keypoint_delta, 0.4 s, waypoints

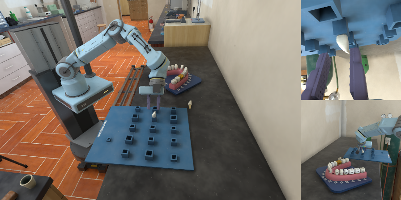R 4 419 498, -7 77 -64, 99 0 -11, 28. Camera 491, -4 61 79, 100 6 0

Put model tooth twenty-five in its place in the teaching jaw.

R496521481499501499499501500
